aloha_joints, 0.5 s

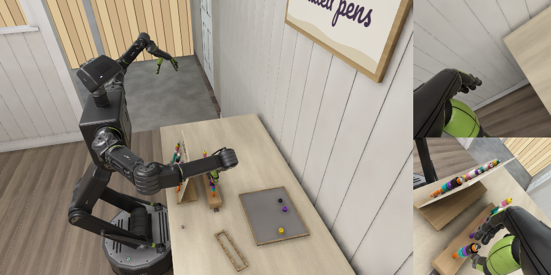R joints 107 60 -113 77 -43 86 86, 456 -333 157, 1 0 -100, -28 96 -1, 22, tips 15 28 124, 24 65 126, 6 65 125, -10 41 62, -21 39 57. L joints 90 93 -44 116 -88 99 -151, 339 431 348, 0 0 -100, -99 -10 0, 96, tips 15 12 123, 21 -106 124, 4 -106 125, -13 -107 122, -28 -104 102. Torso joints 414. Base. Camera 311 -1145 1035, 12 78 -62, 98 -19 -5
[1.572, 1.618, -0.764, 2.026, -1.530, 1.729, -2.644, 1.00, 0.015, 0.012, 0.123, 0.021, -0.106, 0.124, 0.004, -0.106, 0.125, -0.013, -0.107, 0.122, -0.028, -0.104, 0.102, 1.876, 1.043, -1.971, 1.340, -0.750, 1.504, 1.494, 0.22, 0.015, 0.028, 0.124, 0.024, 0.065, 0.126, 0.006, 0.065, 0.125, -0.010, 0.041, 0.062, -0.021, 0.039, 0.057, 0.414, 0.000, 0.000, 0.000]

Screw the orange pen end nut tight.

[1.571, 1.623, -0.766, 2.029, -1.528, 1.725, -2.644, 1.00, 0.015, 0.012, 0.123, 0.021, -0.106, 0.124, 0.004, -0.106, 0.125, -0.013, -0.107, 0.122, -0.028, -0.104, 0.102, 1.830, 0.744, -1.991, 1.150, -0.939, 1.970, 0.621, 0.22, 0.015, 0.029, 0.124, 0.024, 0.064, 0.126, 0.006, 0.065, 0.125, -0.010, 0.040, 0.066, -0.021, 0.039, 0.059, 0.415, 0.000, 0.000, 0.000]
